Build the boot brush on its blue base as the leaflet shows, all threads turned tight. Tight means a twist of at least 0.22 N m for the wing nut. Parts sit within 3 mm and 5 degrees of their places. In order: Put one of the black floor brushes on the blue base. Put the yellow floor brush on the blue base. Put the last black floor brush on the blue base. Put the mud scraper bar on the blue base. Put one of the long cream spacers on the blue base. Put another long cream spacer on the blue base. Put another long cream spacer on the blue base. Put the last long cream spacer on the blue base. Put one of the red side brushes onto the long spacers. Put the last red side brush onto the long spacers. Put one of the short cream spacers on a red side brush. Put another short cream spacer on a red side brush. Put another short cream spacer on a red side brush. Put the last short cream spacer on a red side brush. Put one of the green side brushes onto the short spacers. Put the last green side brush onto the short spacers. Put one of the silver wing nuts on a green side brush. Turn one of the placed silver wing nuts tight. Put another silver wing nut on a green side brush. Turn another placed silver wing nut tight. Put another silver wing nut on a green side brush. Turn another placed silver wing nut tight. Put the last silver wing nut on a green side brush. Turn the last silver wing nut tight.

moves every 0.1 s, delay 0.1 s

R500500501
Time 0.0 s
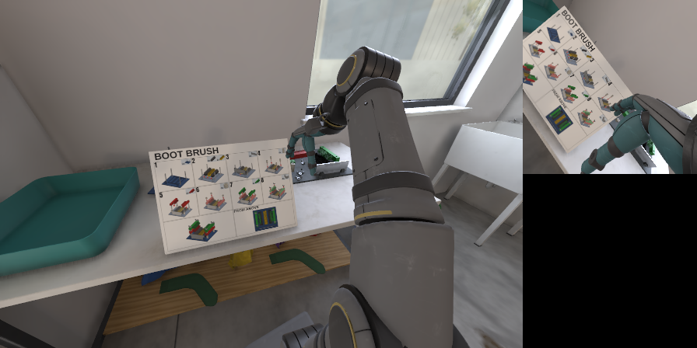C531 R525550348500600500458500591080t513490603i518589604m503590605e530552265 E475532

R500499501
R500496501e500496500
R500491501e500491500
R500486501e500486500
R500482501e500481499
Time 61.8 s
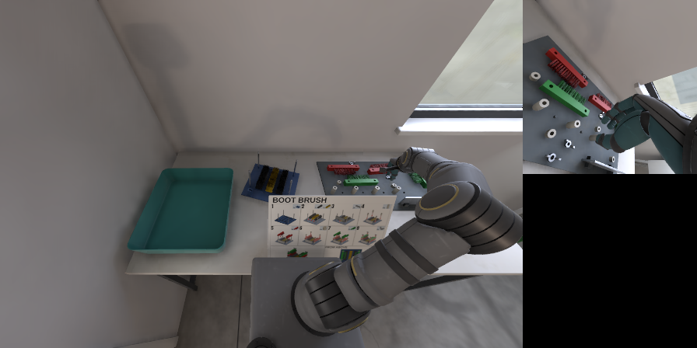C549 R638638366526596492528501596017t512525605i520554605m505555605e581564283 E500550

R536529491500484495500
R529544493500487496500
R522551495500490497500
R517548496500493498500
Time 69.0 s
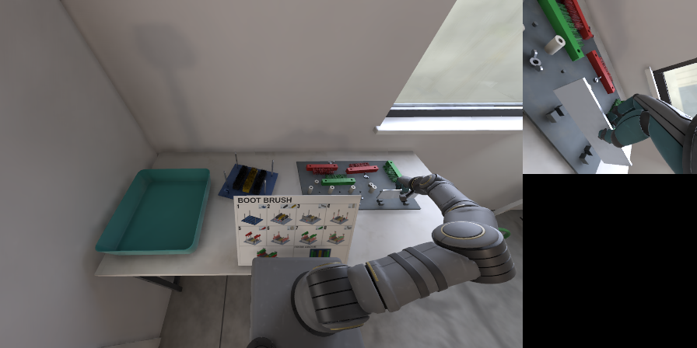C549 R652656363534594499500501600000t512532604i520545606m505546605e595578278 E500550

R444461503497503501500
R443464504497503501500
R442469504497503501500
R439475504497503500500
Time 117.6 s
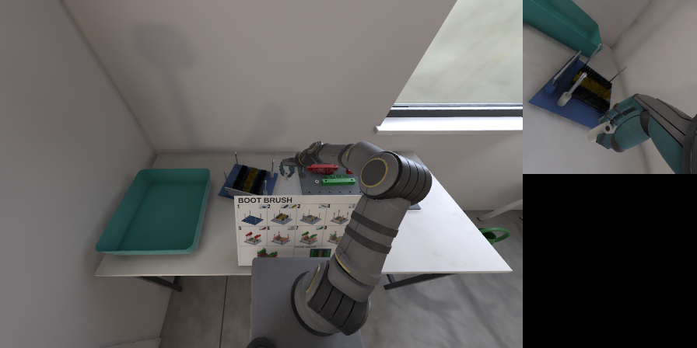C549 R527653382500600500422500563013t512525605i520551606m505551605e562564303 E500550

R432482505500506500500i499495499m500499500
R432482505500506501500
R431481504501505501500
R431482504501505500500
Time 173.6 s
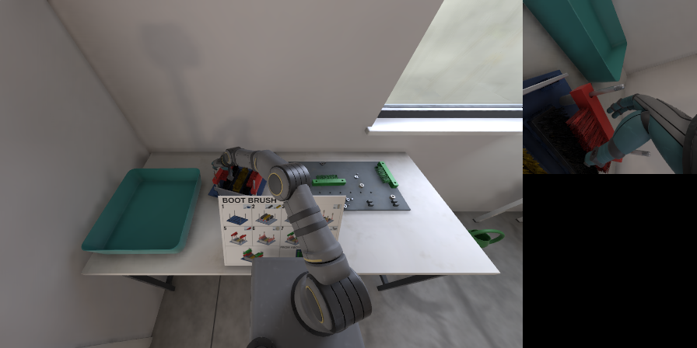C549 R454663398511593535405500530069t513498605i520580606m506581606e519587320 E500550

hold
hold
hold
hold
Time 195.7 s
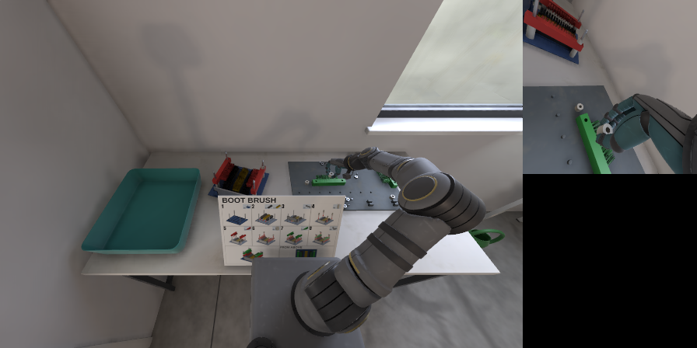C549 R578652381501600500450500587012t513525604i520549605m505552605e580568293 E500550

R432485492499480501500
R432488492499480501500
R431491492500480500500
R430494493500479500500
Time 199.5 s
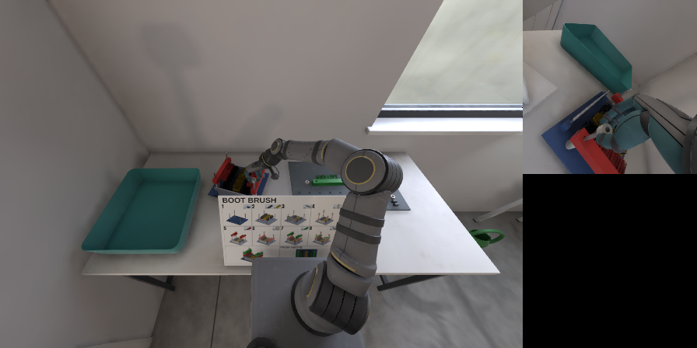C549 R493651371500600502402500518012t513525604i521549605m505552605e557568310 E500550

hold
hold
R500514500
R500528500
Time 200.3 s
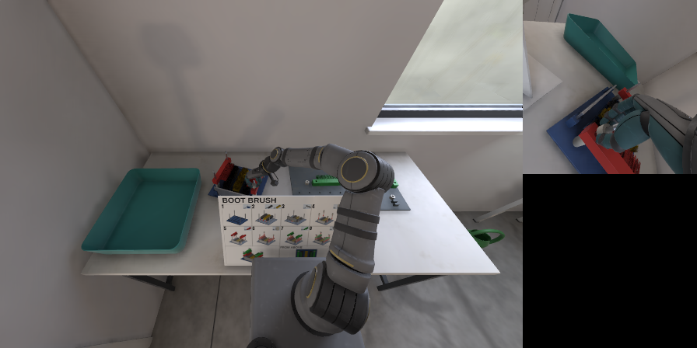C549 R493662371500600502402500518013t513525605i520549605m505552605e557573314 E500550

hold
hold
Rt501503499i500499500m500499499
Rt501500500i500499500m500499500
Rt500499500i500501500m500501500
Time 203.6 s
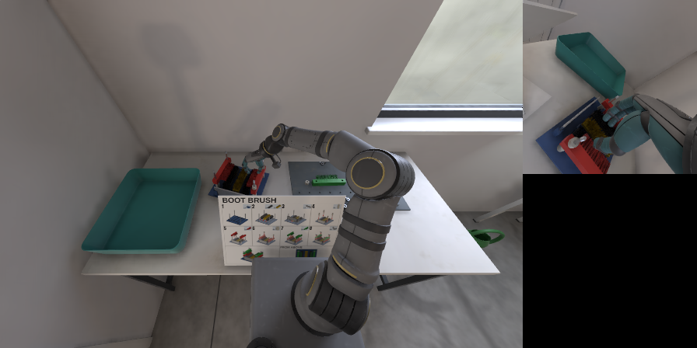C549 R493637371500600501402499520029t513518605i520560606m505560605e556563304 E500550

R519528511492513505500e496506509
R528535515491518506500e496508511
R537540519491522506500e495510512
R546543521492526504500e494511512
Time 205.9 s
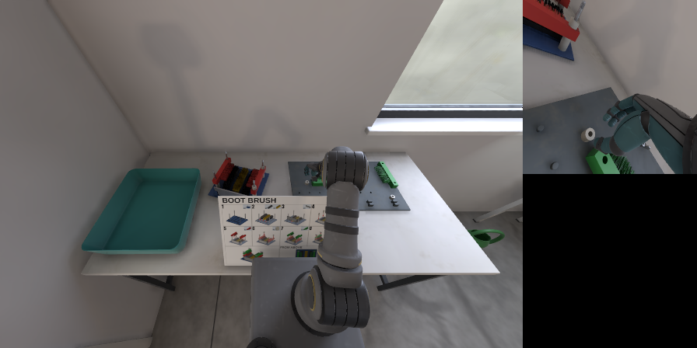C549 R562672392500600500466500594029t513518605i520560606m505560605e547574317 E500550

hold
R501504500
R501507500
R501507500
hold
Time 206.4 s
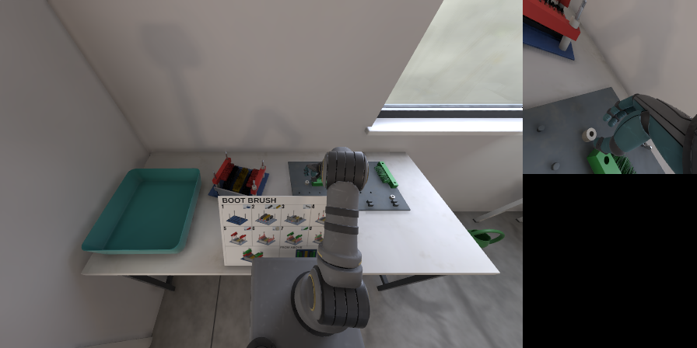C549 R562673392500600500466500594029t513518605i520560606m505560605e547574317 E500550

hold
hold
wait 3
R499508498
R497517497
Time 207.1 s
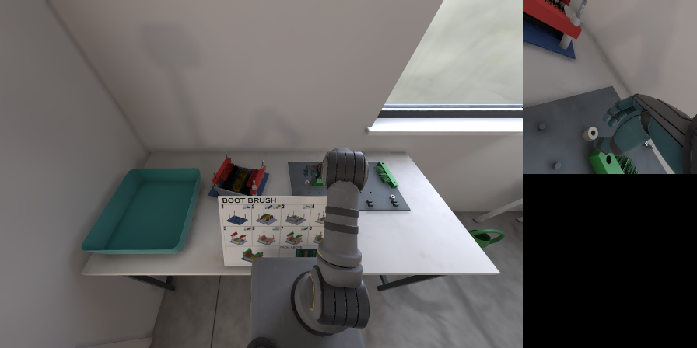C549 R562674392500600500466500594029t513518605i520560606m505560605e548575317 E500550

R498521497
R498519499
R500511500
hold
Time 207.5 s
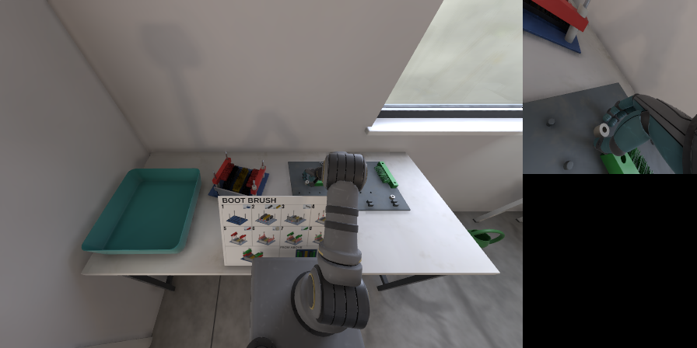C549 R562681392500600500466500594029t513518605i520560606m505560605e549578319 E500550

hold
R500500500
hold
Rt500505500i500496500m500497500
Rt500507500i500494500m500495500
Rt500507500i500494500m500495500
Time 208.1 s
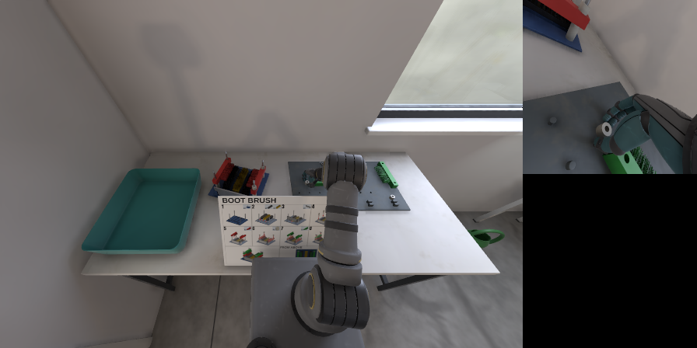C549 R562682392500600500466500594025t513521605i520558606m505559605e549579320 E500550

Rt500506500i500494500m500495500
Rt500505500i500494500m500495500
Rt500501500i500499500m500495500
Rm500495500
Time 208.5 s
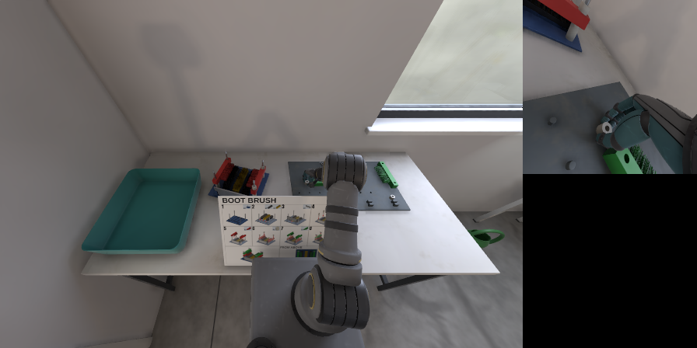C549 R562682392500600500466500594014t512526605i520553606m505553606e549579320 E500550

Rt501506498i500496499m500499499
Rt501510497i499494498m500499498
Rt500508498i500496499m500500499
Ri499496499m500498499
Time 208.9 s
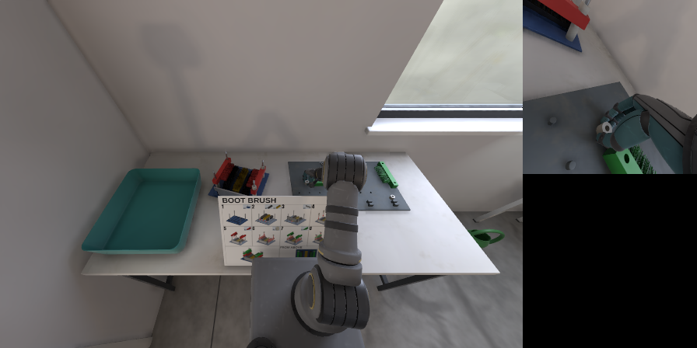C549 R562682392500600500466500594013t513527605i520552606m505552605e549579320 E500550

Rm500497499
Ri499495499
Rt501507498
hold
hold
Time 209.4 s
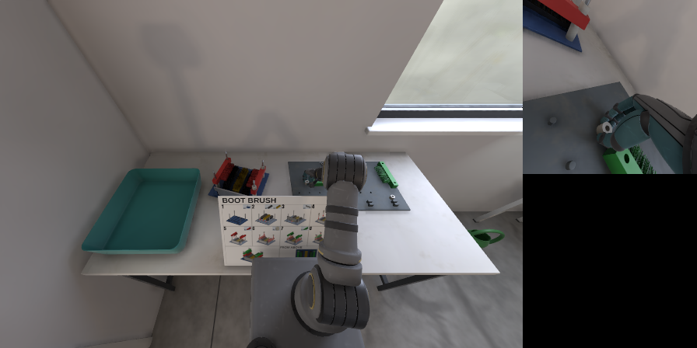C549 R562682392500600500466500594013t512527605i520552606m505553605e549579320 E500550

R500489499
R498478499501499500500
R490469499501497500500
R479468499500494500500
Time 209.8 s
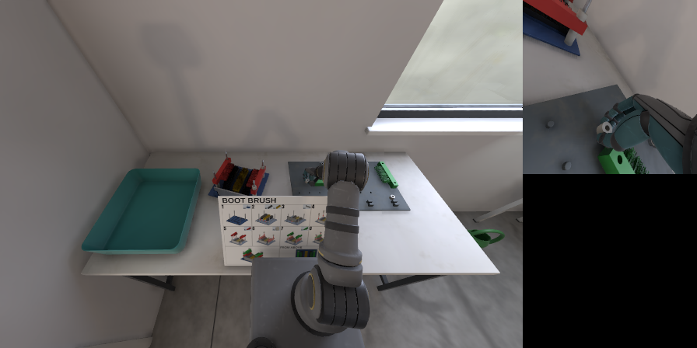C549 R561677391500600501465499594013t512527605i520552606m505553605e549576318 E500550

R464470498499490500500
R451472498500487500500
R442474497500485500500
R439475497500484500500e476488488
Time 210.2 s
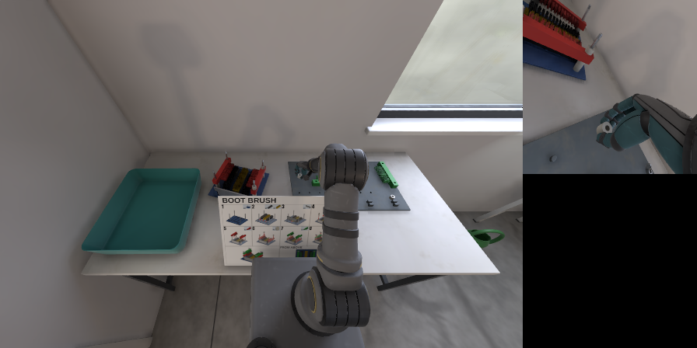C549 R547666391500600501453499589013t512527605i520552606m505553605e543569313 E500550

R438476497499484500500e476491489
R438477497500484500500e477493490
R438479497500484500500
R437482497500483501500t502507498i499495498
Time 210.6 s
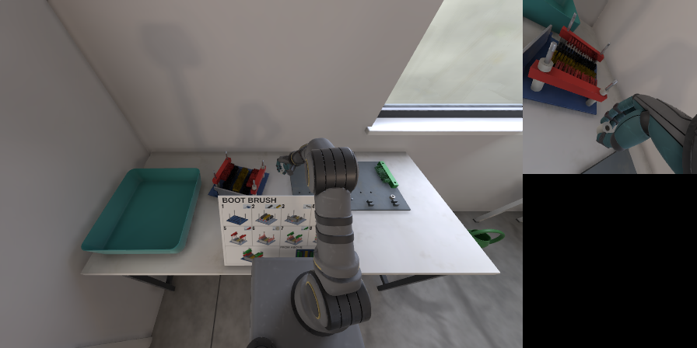C549 R524657390500600501436500577013t512527605i520552606m505553605e535565309 E500550

R436484497500483501500
R435486497500483501500
R435487497500483500500
R435489497500483500500
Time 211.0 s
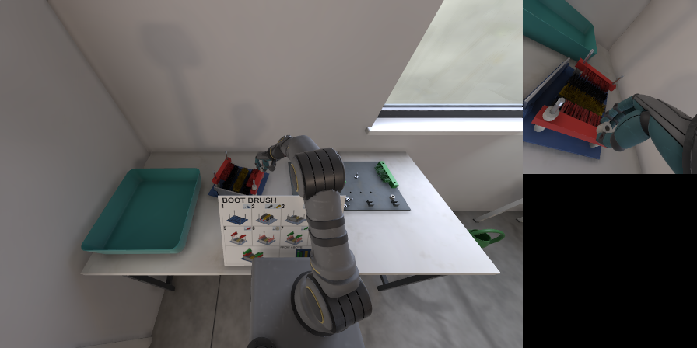C549 R496651389500600500419500559013t513527605i520552606m505552605e526565308 E500550

R435489497500483500500t501508498
R435489497500483500500e475517506
R435489497500483501500i499494499m500497499e474521507
R435490496500483501500
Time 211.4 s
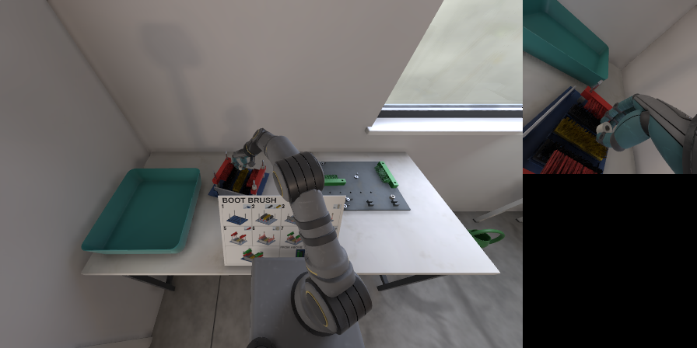C549 R475647388500600500409500542013t513527605i520552606m505552605e520569309 E500550

R438491497500483501500t502509498
R443493497500485500500i498494498
R456500498500488500500m500496499
R469508498500492501500
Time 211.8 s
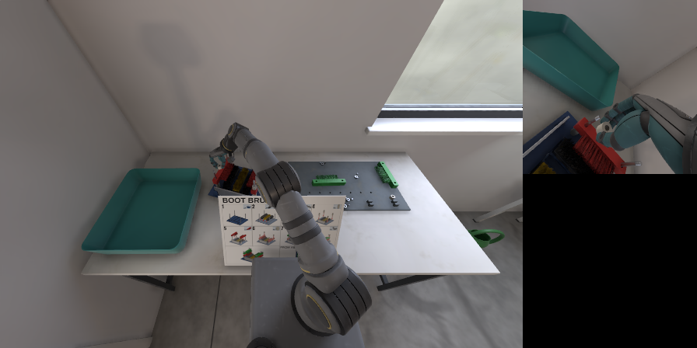C549 R452645386500600500403501523012t513527605i520552606m506552605e511581313 E500550

R484508499
hold
hold
hold
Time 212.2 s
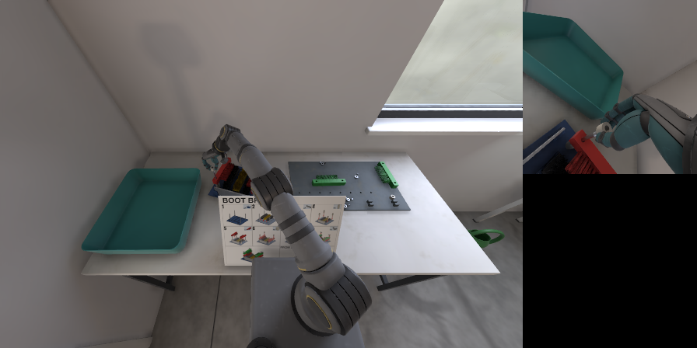C549 R446647386500600500402500518012t514526605i520552606m506551605e508589315 E500550

Rt500510497m500497499
hold
R502499501
R502498501
hold
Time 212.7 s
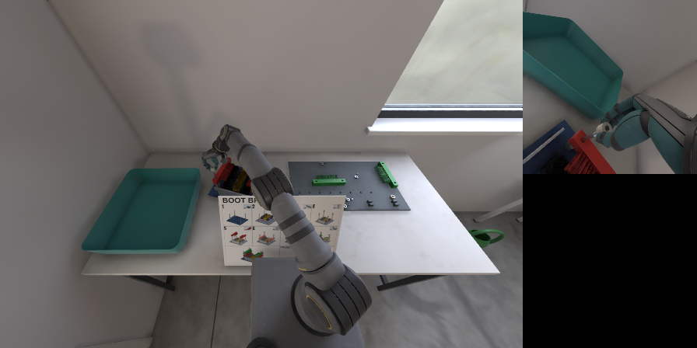C549 R446647386500600500402500518012t513527605i520552606m506552605e508589316 E500550

hold
hold
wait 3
R501501500500499501500
R501502501500499502500
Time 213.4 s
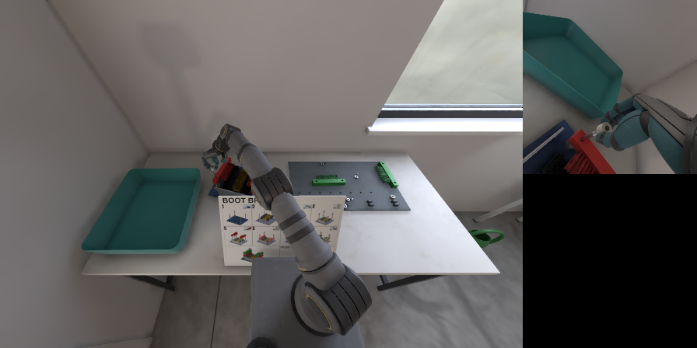C549 R446647386499600500402500518012t513527605i520552606m506552605e508589316 E500550

R501504501500500502500
R501504501
R501505500
R501505500
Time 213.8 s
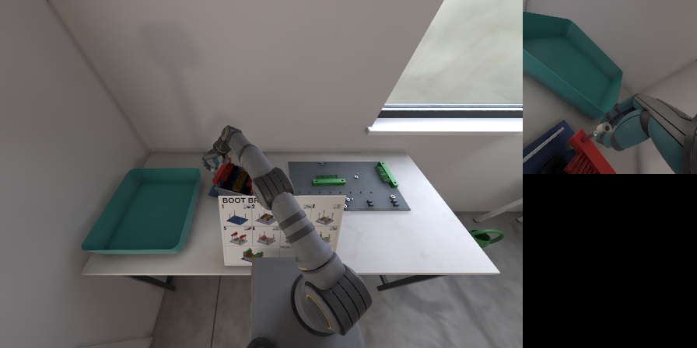C549 R446649386498600500402498518012t513527605i520552606m506552605e508590316 E500550

R501506500
R501505500
hold
R501501500
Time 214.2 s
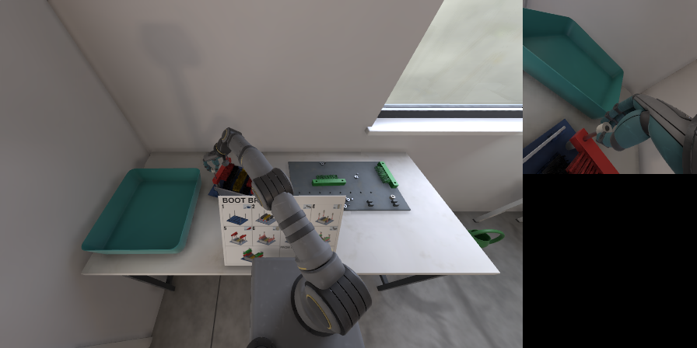C549 R446651387498600500402498518012t513527605i520552606m506552605e508590316 E500550

hold
hold
hold
R502514500
R502528500
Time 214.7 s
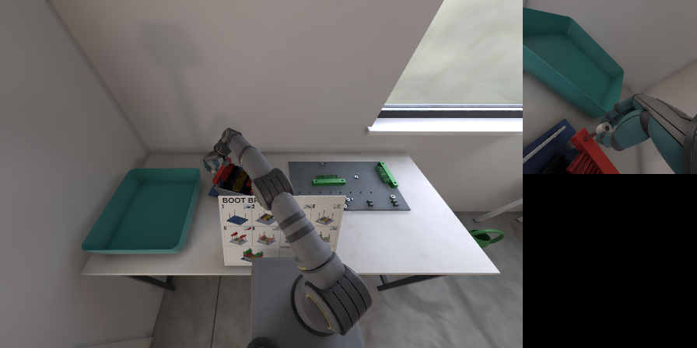C549 R446651387498600500402498518012t513527605i520552606m506552605e508591316 E500550

R501535500
R501530500
R501518500t500509498m499496498
hold
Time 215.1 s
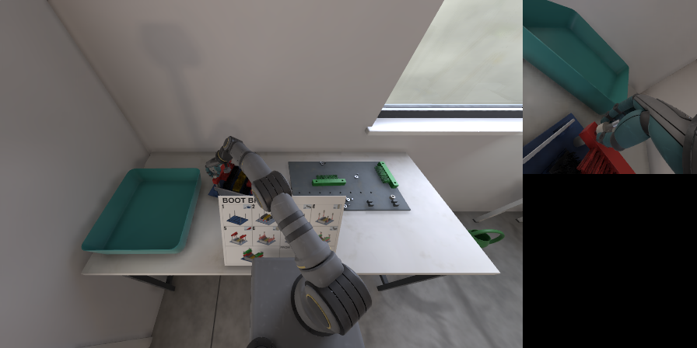C549 R446662386498600500402498518012t513527605i520552606m506552606e508595318 E500550

R501501500
hold
hold
hold
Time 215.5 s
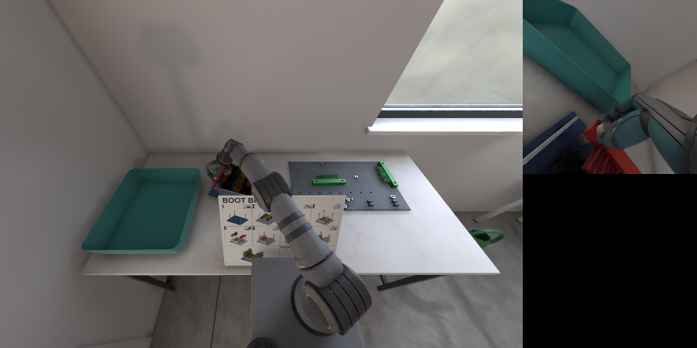C549 R446664386498600500402498518012t512527605i520552606m505552605e508596318 E500550

Rt500507498i500495498m500498499
Rt500502500i500498500m500499500
Rt500499500i500501500m500501500
Rt500499500i499501500m500501500
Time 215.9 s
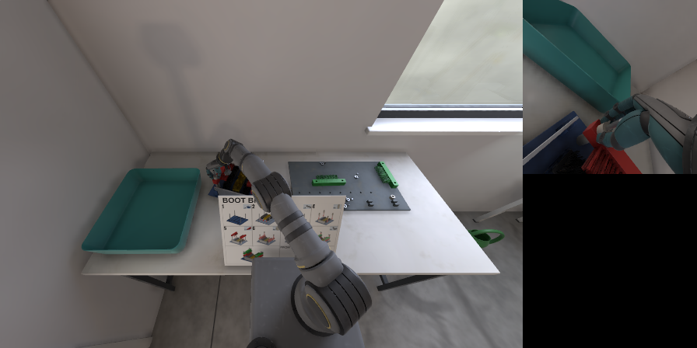C549 R446664386498600500402498518013t512526605i520552606m505552605e508596318 E500550

Rt500498500i499502500m500502500
Rt500498500i499503500m500502500
Rt500494500i500506500m500506500
Rt500493499i500507499m500507499
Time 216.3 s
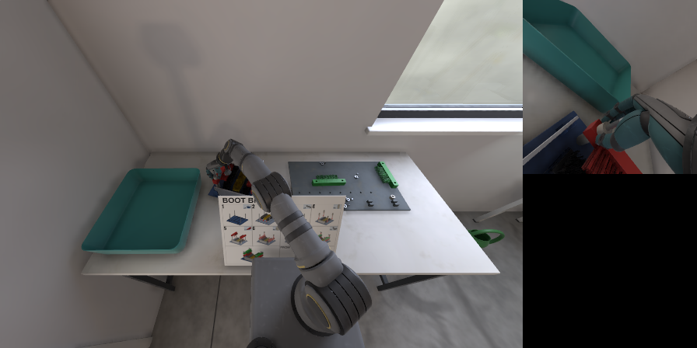C549 R446664386498600500402498518018t512524605i519555606m505555605e508596318 E500550

Ri500505499m500505500
hold
Rt501499500i501500500m501500500
hold
hold
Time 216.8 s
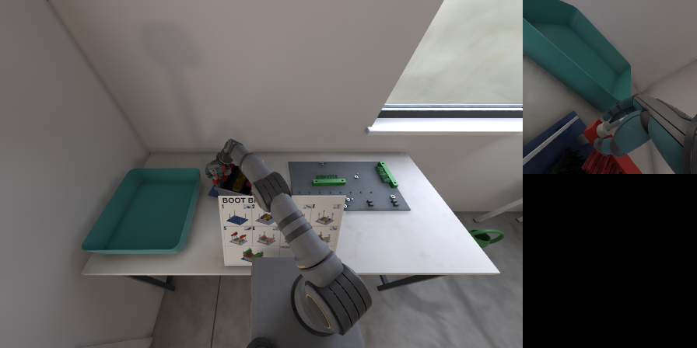C549 R446664386498600500402498518030t513518604i520561605m505560605e508596318 E500550

R501491500
R501482500
R501474500
R501469499
R501465500
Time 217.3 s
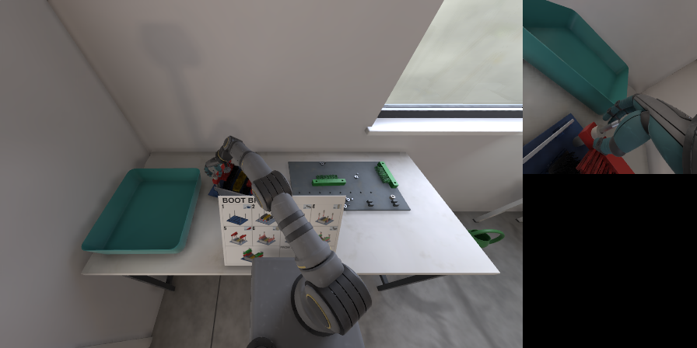C549 R446659387498600500402498518030t513518604i520560605m506560605e508594317 E500550

R501464500
R501475500
R502488500
hold
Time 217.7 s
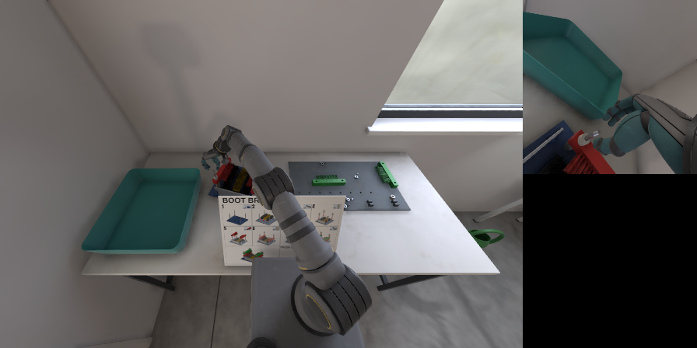C549 R446647386498600500402498518030t513518604i520560605m506560605e509589316 E500550

hold
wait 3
R501500499
hold
hold
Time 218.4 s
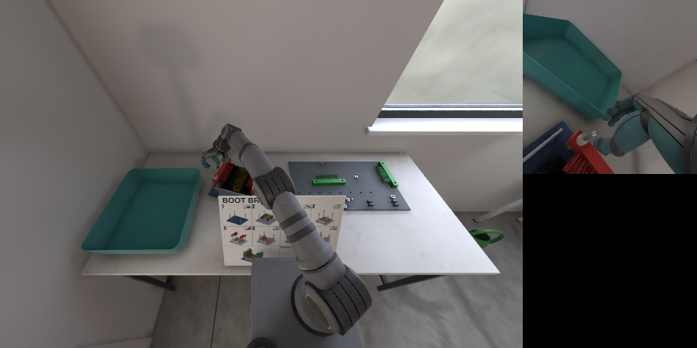C549 R446647386498600500402498518030t513518604i520560605m506560605e509589316 E500550

hold
hold
R507501504499502499500
R521503513498508498500
R543507526496517496500
